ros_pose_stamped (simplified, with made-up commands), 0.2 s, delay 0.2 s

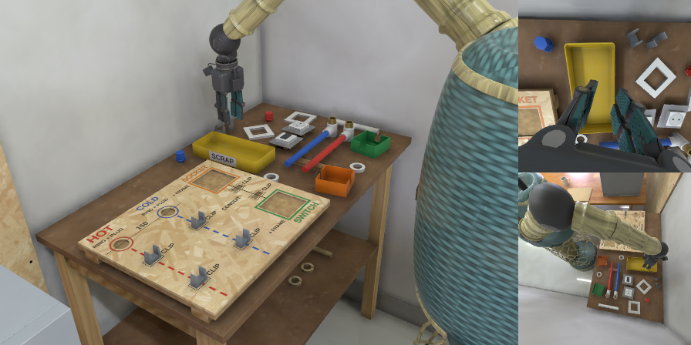R 864 -314 130, 3 -6 -100, -32 -95 4, 34. Base. Camera 10 809 739, 48 -72 -50, -84 -54 -3
pose: {position: {x: 0.8638, y: -0.3139, z: 0.1303}, orientation: {x: 0.986, y: -0.161, z: 0.021, w: 0.026}}
gripper: {position: 0.0344}
base: {forward: 0.0000, left: 0.0000, turn_left: 0.000}

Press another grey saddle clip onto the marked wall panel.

pose: {position: {x: 0.9160, y: -0.3799, z: 0.1308}, orientation: {x: 0.950, y: -0.310, z: 0.030, w: 0.025}}
